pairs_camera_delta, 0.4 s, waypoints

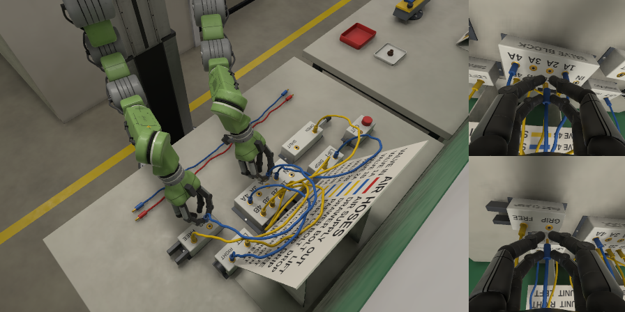R -94 161 882, 36 72 60, 61 -67 43, 4, tips 18 -10 146, 18 10 147, -18 12 147, -18 -12 147. L 83 50 951, 38 70 61, 55 -70 46, 4, tips 18 10 147, 18 -10 147, -18 -12 147, -18 12 147. Base. Camera 939, -1 -56 -83

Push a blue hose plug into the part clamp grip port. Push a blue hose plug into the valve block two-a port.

R: position x=+2 y=+0 z=+0 rotation rx=+0.4 ry=-0.4 rz=+0.0 grip=+1 thumb thumb_x=+0 thumb_y=+0 thumb_z=+0 index index_x=+0 index_y=+0 index_z=+0 middle middle_x=+0 middle_y=-28 middle_z=-15 ring ring_x=+0 ring_y=+27 ring_z=-14 | L: position x=+1 y=+0 z=+0 rotation rx=+0.1 ry=+0.2 rz=+0.7 grip=-1 thumb thumb_x=+0 thumb_y=+1 thumb_z=+0 index index_x=+0 index_y=+0 index_z=+0 middle middle_x=+0 middle_y=+27 middle_z=-14 ring ring_x=+0 ring_y=-26 ring_z=-13 | base forward=+0 left=+0 turn_left=+0.0
